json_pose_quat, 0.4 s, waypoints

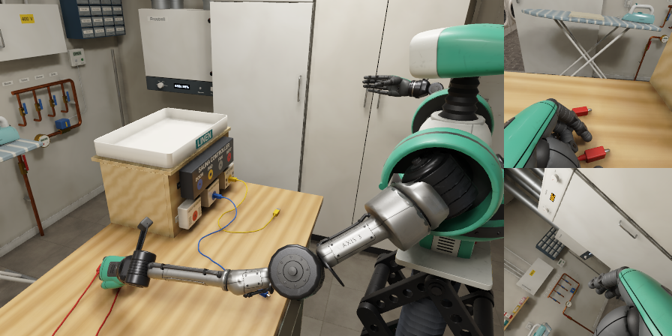R 312 -506 1282, 85 53 -2, 53 -85 -2, 96, tips 15 -12 123, 21 106 124, 4 106 125, -13 107 122, -28 104 102. L 676 399 901, 29 -61 -74, -90 -43 -1, 19, tips 15 -23 124, 15 -71 125, 6 -43 74, -10 -40 66, -21 -39 60. Base. Camera 36 862 1540, 45 -78 -43, -86 -50 1
{"right": {"position": [0.312, -0.506, 1.282], "rotation": [0.200, -0.687, -0.191, -0.671], "gripper": 0.096, "thumb": [0.015, -0.012, 0.123], "index": [0.021, 0.106, 0.124], "middle": [0.004, 0.106, 0.125], "ring": [-0.013, 0.107, 0.122], "little": [-0.028, 0.104, 0.102]}, "left": {"position": [0.676, 0.399, 0.901], "rotation": [0.191, 0.788, -0.499, 0.307], "gripper": 0.019, "thumb": [0.015, -0.023, 0.124], "index": [0.015, -0.071, 0.125], "middle": [0.006, -0.043, 0.074], "ring": [-0.010, -0.040, 0.066], "little": [-0.021, -0.039, 0.060]}, "base": [0.000, 0.000, 0.000]}

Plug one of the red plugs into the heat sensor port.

{"right": {"position": [0.311, -0.506, 1.282]}, "left": {"position": [0.677, 0.399, 0.891], "rotation": [0.190, 0.788, -0.499, 0.307], "thumb": [0.015, -0.022, 0.124], "little": [-0.021, -0.039, 0.059]}}
